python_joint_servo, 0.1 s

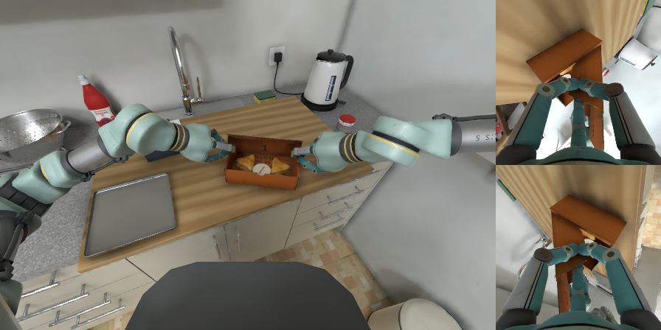R joints 111 54 -118 134 -143 52 113, 495 -146 140, 57 42 -71, -78 53 -31, 3, tips 0 -8 145, 7 3 145, -12 6 147. L joints 64 42 -59 123 -141 77 61, 525 60 139, 48 -59 -65, 88 27 40, 3, tips 0 8 145, 7 -3 145, -12 -6 148. Torso joints 401. Base. Head 0 47. Camera 106 -1 526, 68 0 -73, 0 -100 0
right.servo_j([1.940, 0.942, -2.067, 2.337, -2.501, 0.903, 1.968])
right.gripper.move(0.003)
right.move_thumb(0.000, -0.008, 0.145)
right.move_index(0.007, 0.003, 0.145)
right.move_middle(-0.012, 0.006, 0.147)
left.servo_j([1.116, 0.735, -1.033, 2.145, -2.455, 1.335, 1.060])
left.gripper.move(0.003)
left.move_thumb(0.000, 0.008, 0.145)
left.move_index(0.007, -0.003, 0.145)
left.move_middle(-0.012, -0.006, 0.148)
torso.move(0.401)
base.move(0.000, 0.000, 0.000)
head.move(-0.001, 0.819)

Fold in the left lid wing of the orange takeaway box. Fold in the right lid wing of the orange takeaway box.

right.servo_j([1.938, 0.948, -2.068, 2.334, -2.498, 0.894, 1.958])
right.gripper.move(0.019)
right.move_thumb(0.000, -0.019, 0.147)
right.move_index(0.014, 0.008, 0.146)
right.move_middle(-0.015, 0.010, 0.147)
left.servo_j([1.115, 0.739, -1.032, 2.139, -2.442, 1.328, 1.046])
left.gripper.move(0.019)
left.move_thumb(0.000, 0.019, 0.147)
left.move_index(0.015, -0.008, 0.146)
left.move_middle(-0.016, -0.009, 0.146)
head.move(-0.003, 0.818)
